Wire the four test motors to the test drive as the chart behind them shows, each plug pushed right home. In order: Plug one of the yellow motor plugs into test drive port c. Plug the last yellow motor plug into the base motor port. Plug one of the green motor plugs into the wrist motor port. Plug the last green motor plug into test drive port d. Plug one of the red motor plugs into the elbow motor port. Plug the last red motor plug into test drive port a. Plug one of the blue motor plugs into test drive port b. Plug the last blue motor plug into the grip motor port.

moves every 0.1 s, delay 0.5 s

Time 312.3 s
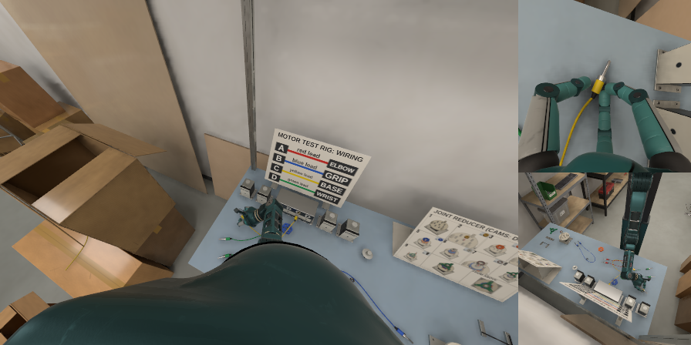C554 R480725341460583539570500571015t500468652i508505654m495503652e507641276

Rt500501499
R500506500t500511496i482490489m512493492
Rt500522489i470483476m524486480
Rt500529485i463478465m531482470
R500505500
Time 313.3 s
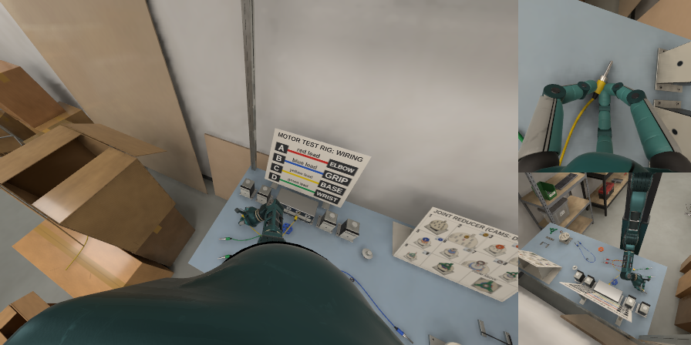C554 R480726342459583539570501571005t500478651i507504654m497501651e508640278

R500503500
R500491500
R500477501
R498467504t500522489i467481470m529483474
R497467504t500522488i466480468m530483473
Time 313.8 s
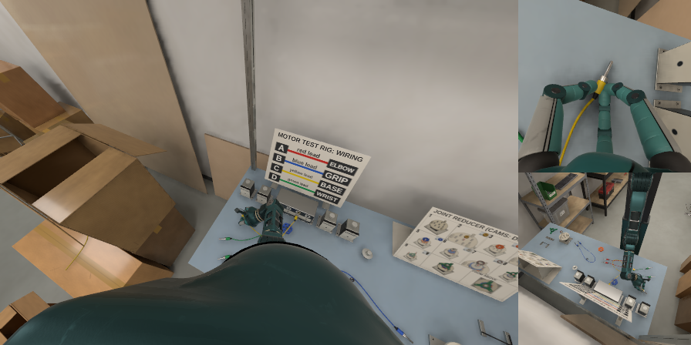C554 R480726342459583539570501571005t500478650i506504654m497501651e508640279

R497479503t500524487i464479466m531482471
hold
Rt500521489i467481470m529483474
Rt500516493i473484478m523487482
hold
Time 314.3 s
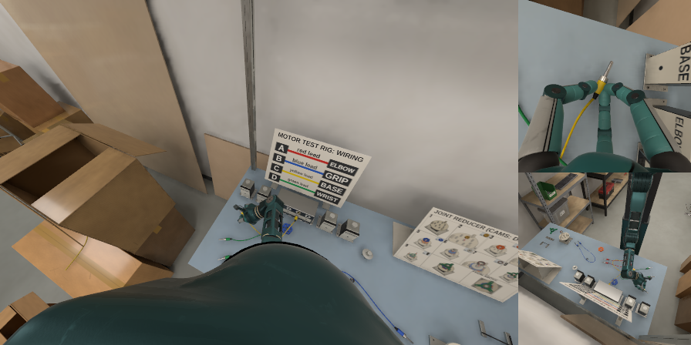C554 R480716342460583539570500571005t500479650i506504654m497502651e507643272

hold
R495496504500504500500
R491494508500510500500
R489494508500517500500
R491496506500522500500
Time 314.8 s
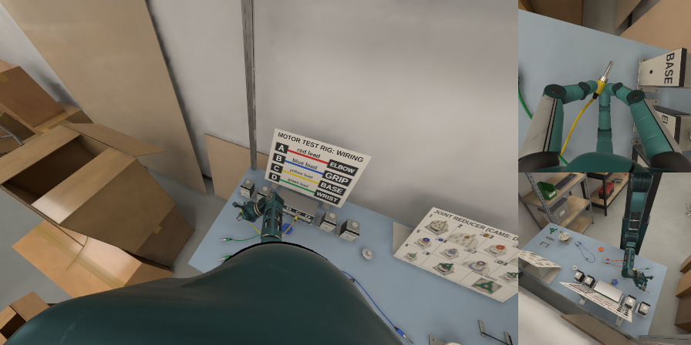C554 R479713342460583539570501571005t500479651i506504654m497502651e506643271

R493497504500525500500t500518491i471483476m525486479
R493497504501527500500
R494498505501528500500
R494499506500528500500
R495501507500528500500t500520489i468482472m528484476
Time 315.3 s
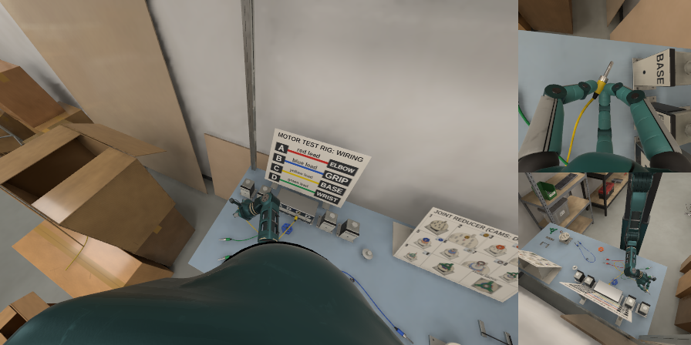C554 R476711345468583545582500558005t500478651i506504654m497502651e505644267

R495502507500528500500t500523487i466480468m530482472
R497503507500527500500t500524487i464479466m532482470
R498504507500525501500
R499505506501522501500t500521489i467481470m529483474
R499506506501519500500t500519491i469482474m527485477
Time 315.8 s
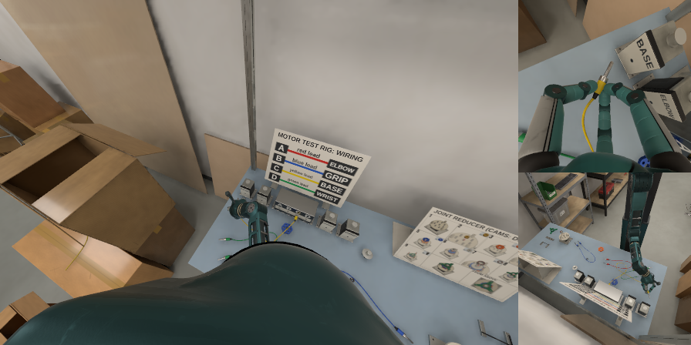C554 R473710349493584554599500513005t500479651i506504654m497502651e502647256

R500509507500513500500t500516493i472484478m524486481
R501512508500506500500
R501510506500502500500t500516492
R501504502
hold
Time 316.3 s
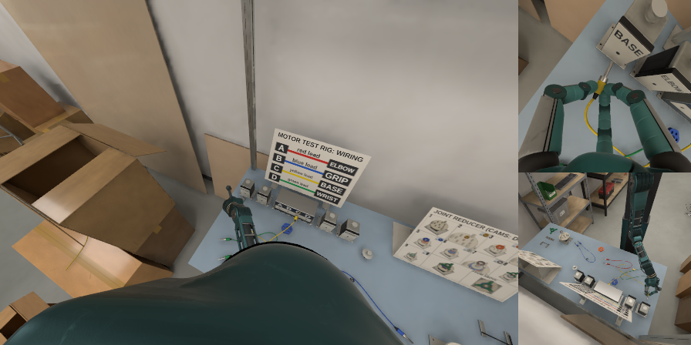C554 R473712352517584552595500469005t500479651i506504654m497502651e499647255

hold
hold
hold
hold
hold
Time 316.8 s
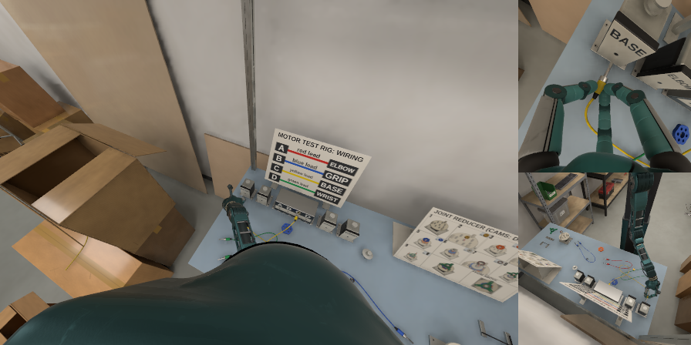C554 R473716355522584550592500460005t500479651i506504654m497502652e497646259

hold
hold
hold
hold
hold
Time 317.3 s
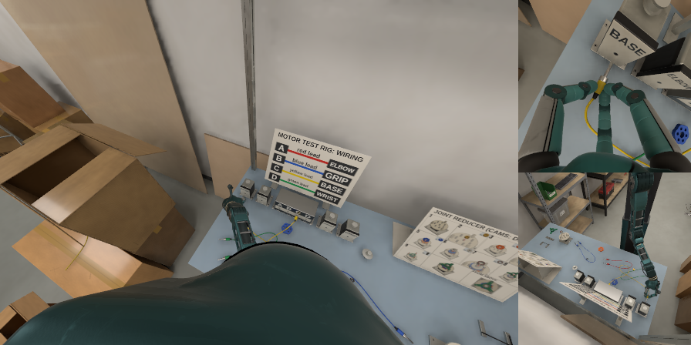C554 R473716355522583551592500460005t500479651i506504654m497502652e497646259

R501500502
R502500504
R503500505500500501500
R503500505
R503500505
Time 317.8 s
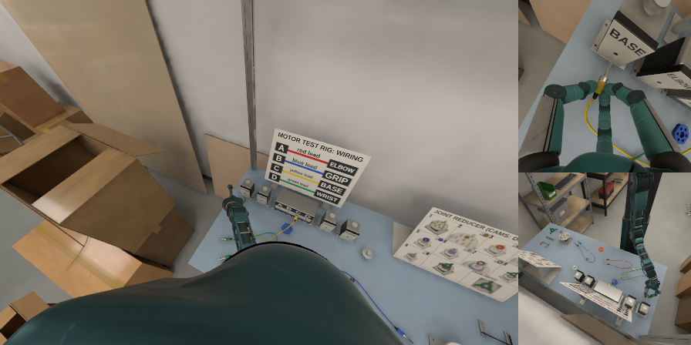C554 R473716355522584550592500460005t500479651i506504654m497502652e497646259

R502500505
R502500504
R502500504
R503499505
R503499507
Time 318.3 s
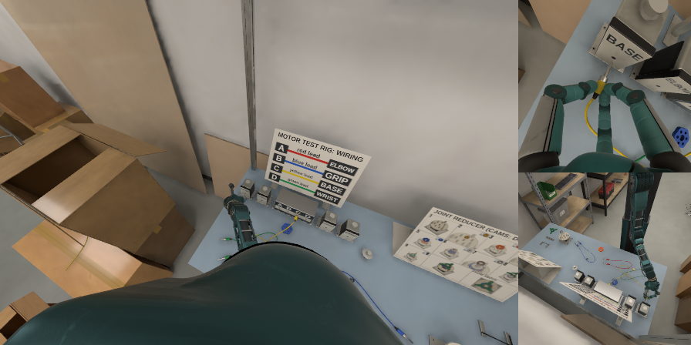C554 R474716357521584551592501460005t500479651i506504654m497502652e497646261

R504499508
R505499510t500511495i479488484m518490487
R506499512t500512495i477487483m519489486
R507500515t500515493i474485479m523487482
R506501514500500500500t500518491i471483476m526485479
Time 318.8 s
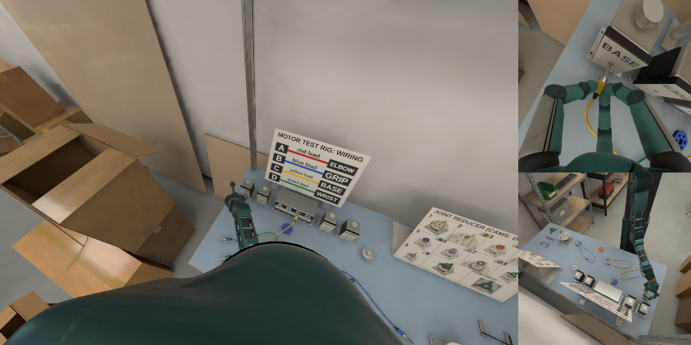C554 R476716359521584551592501461005t500479651i506504654m497502652e497645263

R507499515t500520489i468482472m529484475
R507499515t500522488i466480468m531482471
R507500515t500523487i465480466m532481469
R508500514t500522488
hold
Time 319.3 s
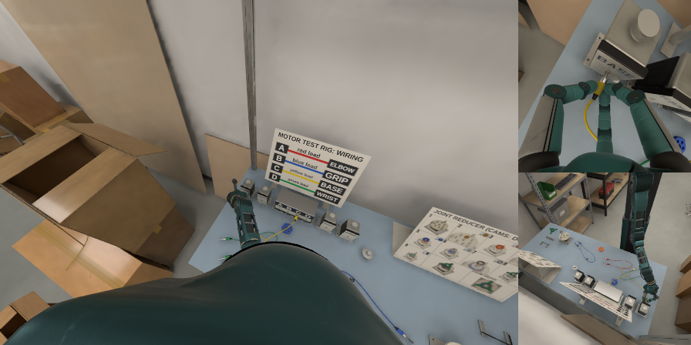C554 R478716364521584550592501461005t500479651i506504654m496502652e497644268

hold
R504500506
R503500504
R501500501
R500501499m532481470
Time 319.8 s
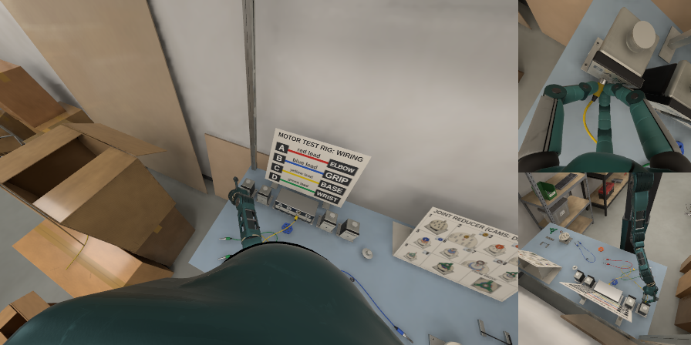C554 R479716367520585549592501461004t500480650i506503653m496502652e497643272

R500501497
hold
R500501497
hold
hold
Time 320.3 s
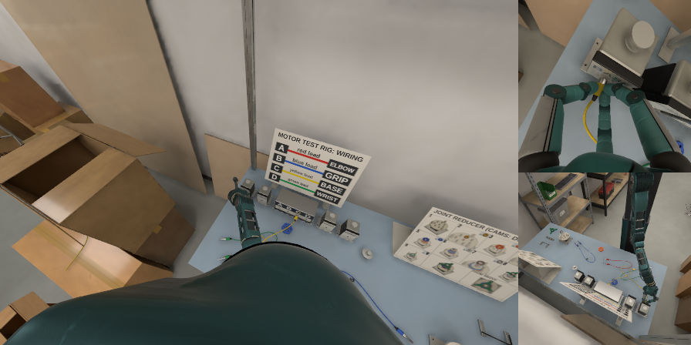C554 R478716366520584550592501461004t500480650i506503653m496502652e497643270

Rt500487500i499500498m498501500
Rt500488499i500500498
Rt500489497
Rt500489500
Rt500495502
Rt500498504
hold
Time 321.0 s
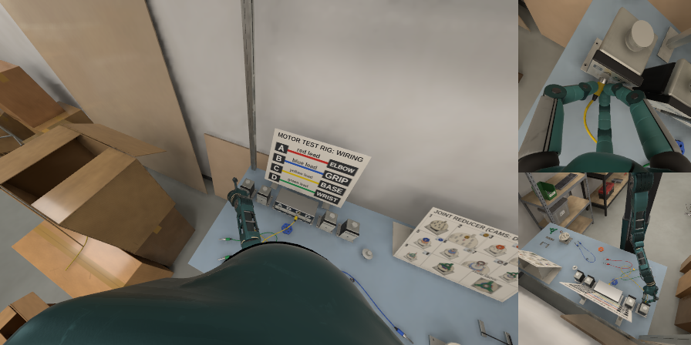C554 R478716365521584551592501461005t500479650i506504654m496502652e496644269

Rt500501502
hold
hold
hold
R502501498502502498500
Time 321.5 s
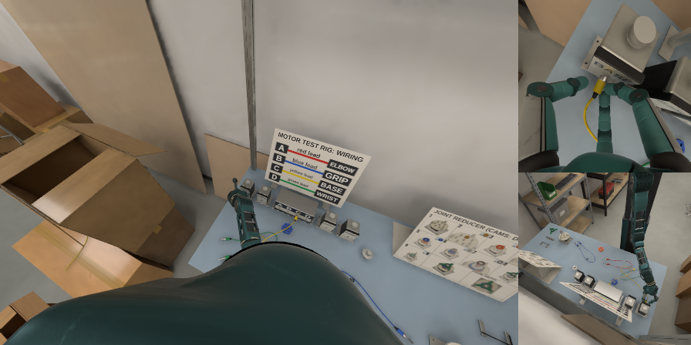C554 R478716365521584550592501461018t500464650i508504653m493504652e497644269

R504501496505503497500
hold
R501499499502501499500
hold
hold
Rt500502500i498499500m502499500
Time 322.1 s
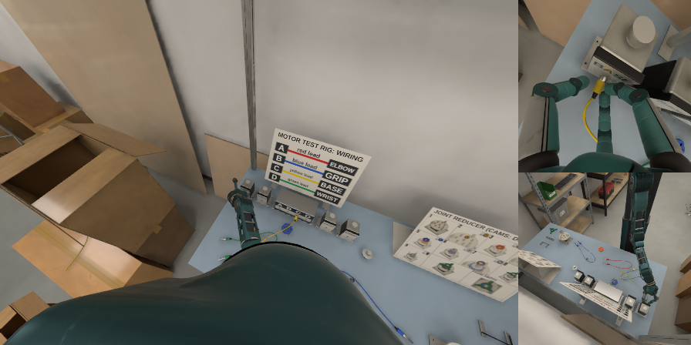C554 R478716364522583551592500460018t500465652i508504652m493504652e497644268

Rt500505500i496498500m503498500
hold
R500500500t500505500
Rt500505500
Rt500503499i492496495m506496496
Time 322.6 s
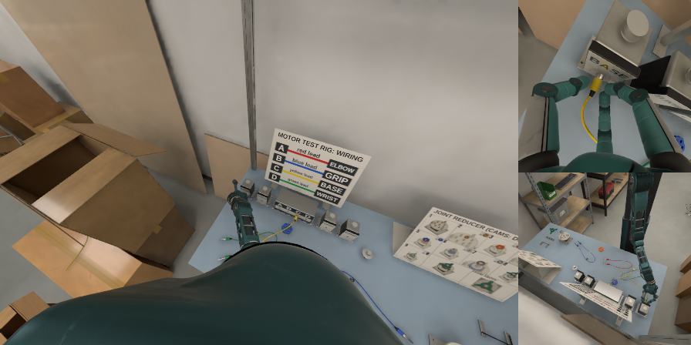C554 R479716364525581553591500458018t500465652i508504652m493504652e497645266

Rt500511495i482489487m517490488
Rt500521490i471483476m528484477
Rt500526487i465480468m533481469
Ri467481468
Rt500522489i466480468m533481469
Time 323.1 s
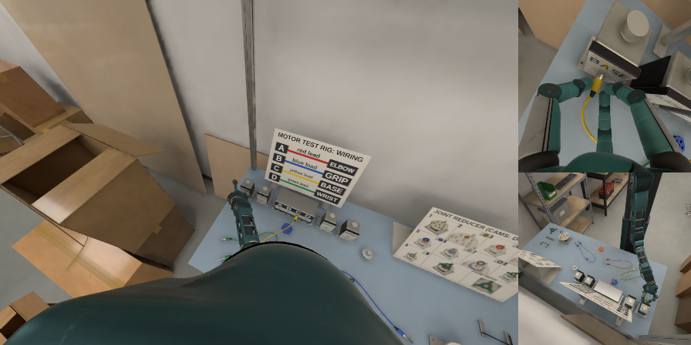C554 R479716364525581553591500458013t500470653i507504654m494504653e497645266

R504500497
R501500498
R499500499
R499500499i465480468m534480469
R500499500
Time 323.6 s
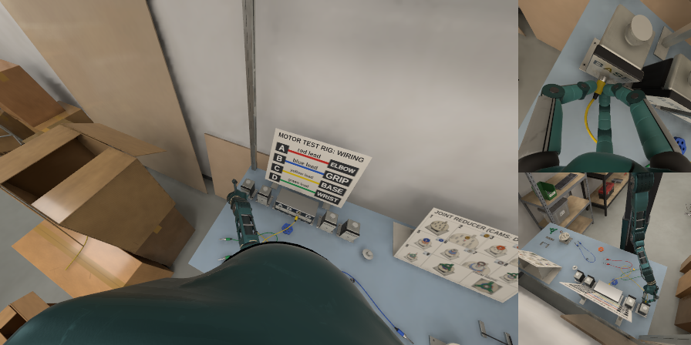C554 R479716364525581553591500458005t500478650i505503652m495503652e497644266

R503499505
R505499510i465480467m535480468
R505499511
hold
hold
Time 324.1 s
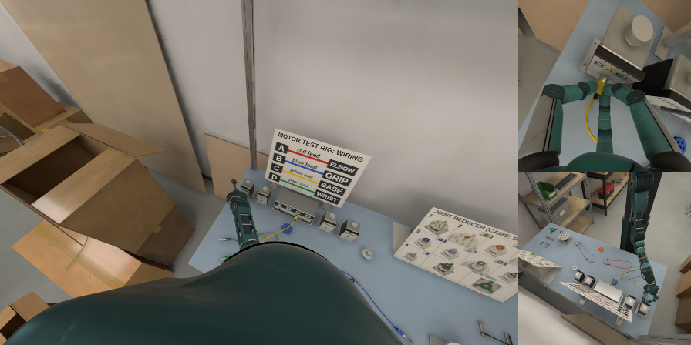C554 R478716364525581553591500458005t500479649i505503652m495503652e496644267

R504499508
R502499505
R501499502502500499500
R500500500
R499500498
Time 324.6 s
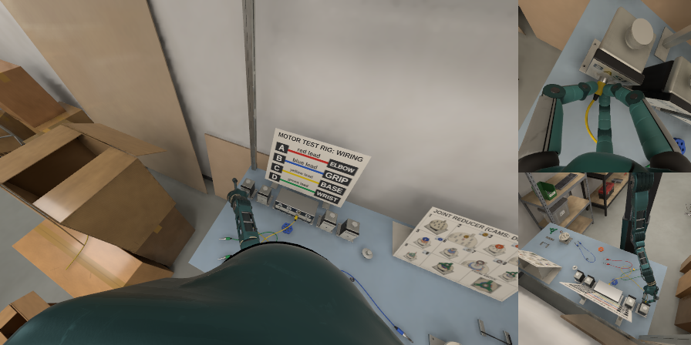C553 R479716367525581553591500458004t500479649i504502653m495503653e496644271

hold
hold
hold
hold
hold
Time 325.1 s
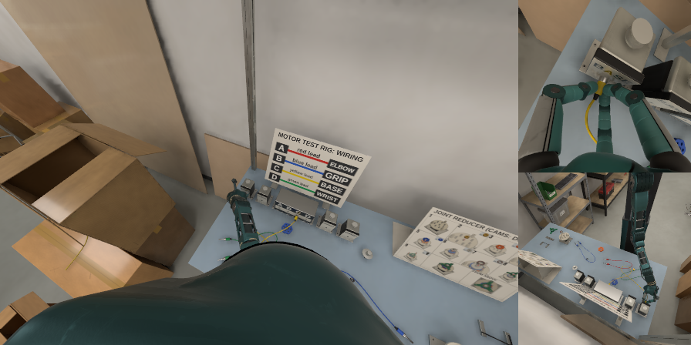C554 R478716365525581554591500458005t500479649i504503653m495503653e496644268

R500500499t500498499i483490487m516491488
Rt500486499i501501498m500500498
hold
Rt500486499m500500499
Rt500495502
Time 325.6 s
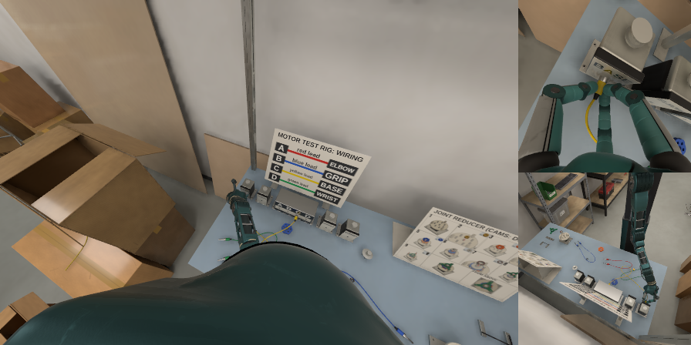C554 R478716365525580554591500458005t500479649i505503653m495503653e496644268

Rt500500503
Rt500502503
Rt500502502
hold
Rt500500501
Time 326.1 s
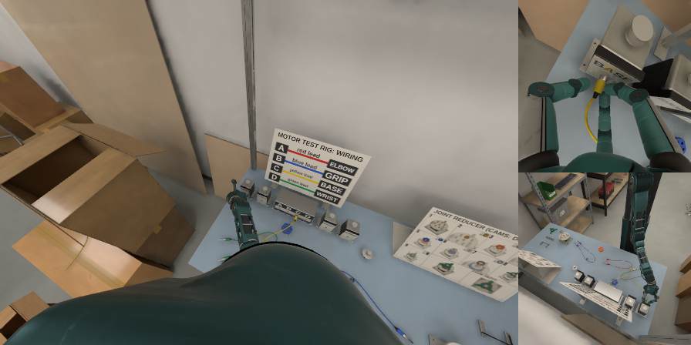C554 R478716365525580554591500458017t500466648i507504652m493504652e496644268

hold
hold
R495488492
R491475483500499501500
R489462475
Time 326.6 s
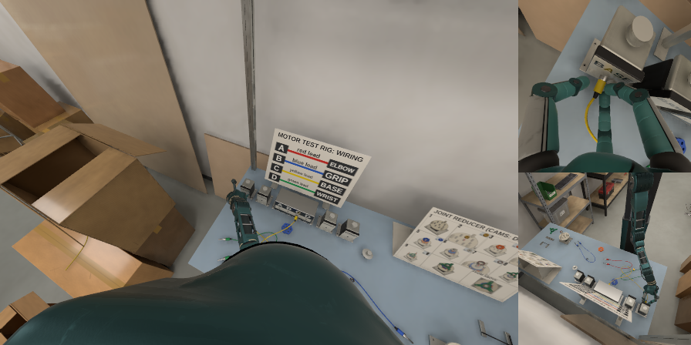C554 R478716365525580554591500458017t500465652i507504652m493504652e496644268

R492457473499498499500
R497465474498493493500
R504480478498486487500
R506492482498480484500
R505498486497478485500
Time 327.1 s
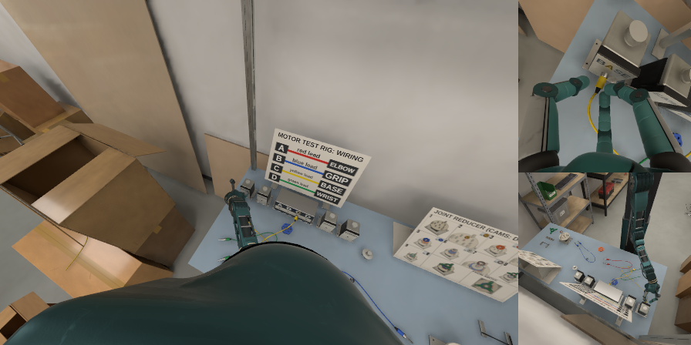C554 R476711361524581554591500459018t500465652i507504652m493504652e497646262

R504500488497477486500
R503500490498476487500
R503500491498476488500
R502501492498476490500
R501501493498475492500
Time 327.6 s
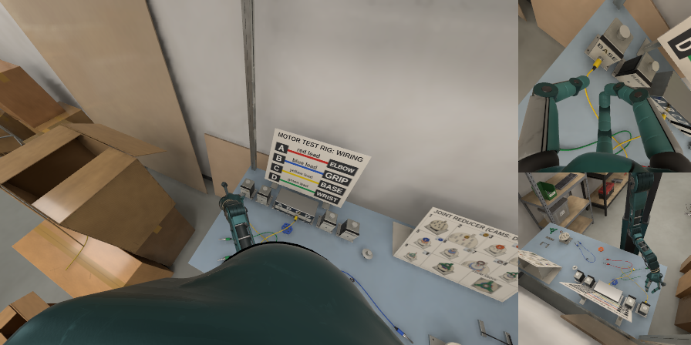C554 R475697349526578557596486476018t500465652i507504652m493504652e500648250

R501501493498474493500
R500500492499474495500
R498500490499473496500
R496501488500473498500
R495501488500474500500
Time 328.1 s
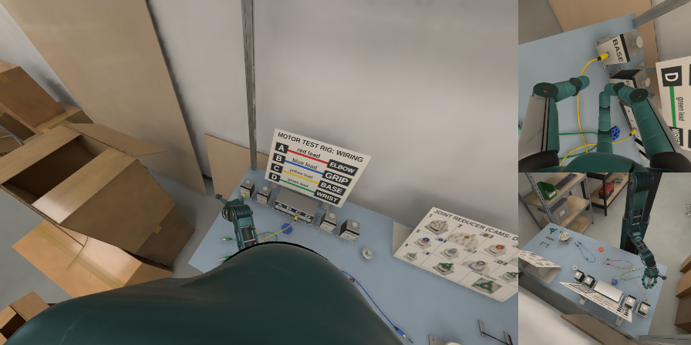C554 R477697344517575564592464518018t500465652i507504652m493504652e502648247

R494502486499474502500
R494502486499473504500
R494502485499474506500
R494502485499475508500
R494505485498475509500
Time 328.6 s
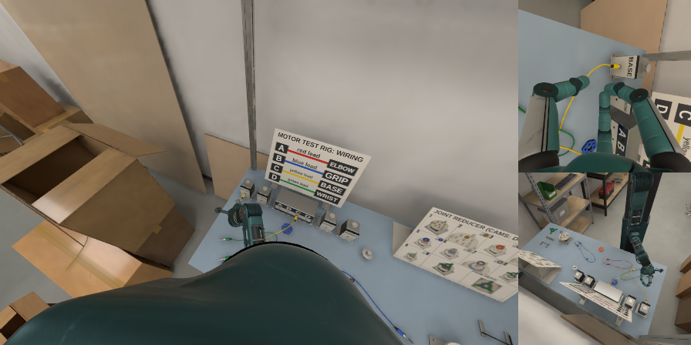C554 R475697339492575565569457558018t500465652i507504652m493504652e502648247

R494510488496476509500
R495522494492481507500
R496533500488485503500
R497534501486487501500
R497528499485488500500
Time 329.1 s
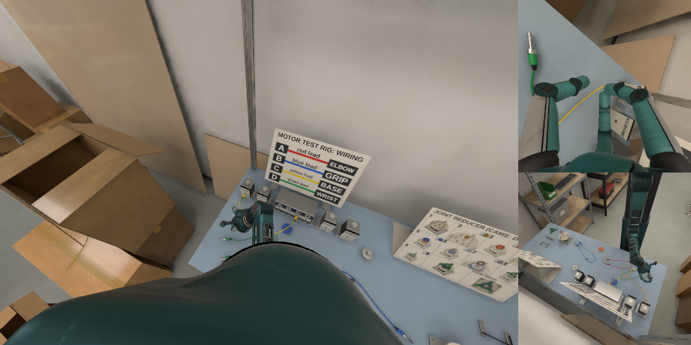C554 R471698331457574552539463584018t500465652i507504652m493504652e503648250

R497522490484488500500
R497517482484488501500
R498510474485489502500
R498505474486491502500
R499502482491494501500
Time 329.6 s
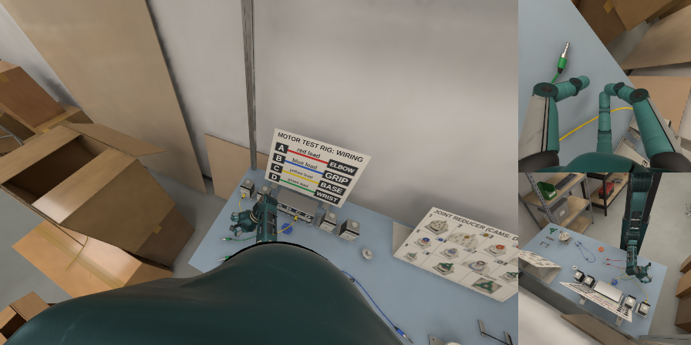C554 R468710327436573523512480597018t500465652i507504652m493504652e504644268

hold
hold
hold
R495503497502501497500
R491504493503502494500
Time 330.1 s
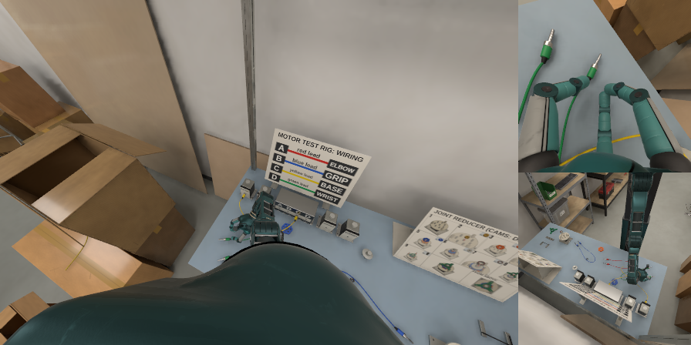C554 R467717317432573490492506599018t500465652i507504652m493504652e504634290

R487507488505503491500
R486508489507503490500
R488510491506503492500
R493510495503502495500
R497511498501501498500
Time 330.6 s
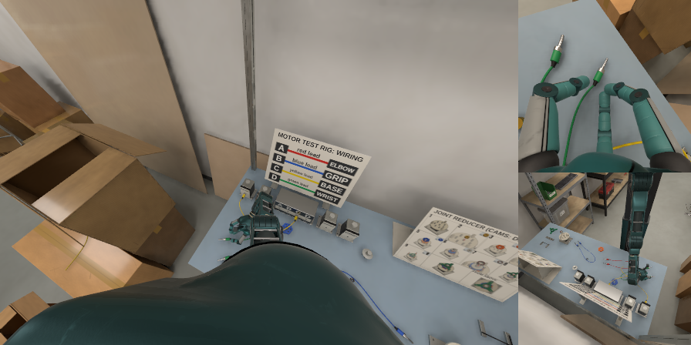C554 R466718315433573488490508599018t500465652i507504652m493504652e503634290

R498512499
Rm495503504
R499506498m490506507
R499501500m496502502
Rm498501501
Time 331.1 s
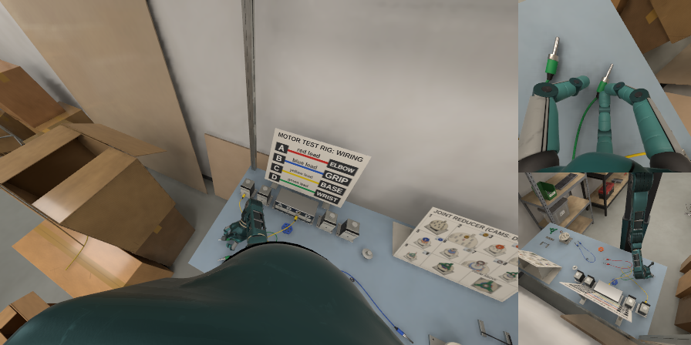C554 R461722311444583497495501600017t500465652i508505652m495503651e499643274

Rm498501501
hold
Rm498501500
hold
R500498500500497500500
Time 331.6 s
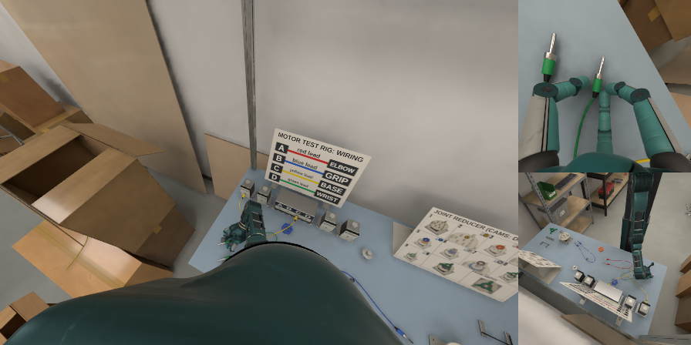C554 R460725311445583497496500600017t500465652i509505652m495503651e499642274

R499496501500493500500m498501501
R498497502500489501500m500500501
R498499502500487501500m502499500
R498502501500489500500
R498504500500491500500
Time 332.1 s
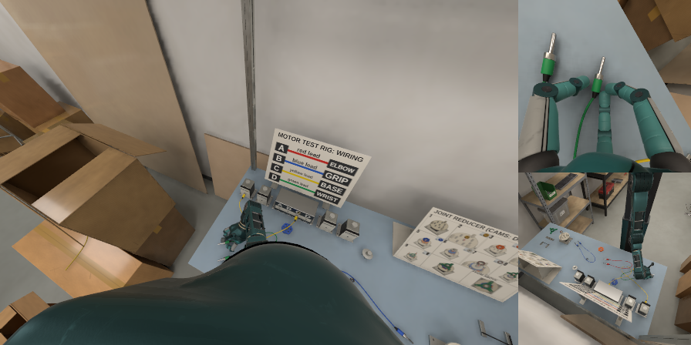C554 R460725311445583497496500600017t500465652i508505652m494503651e499642274

R499503500
Rm501499499
hold
hold
Rm502499500
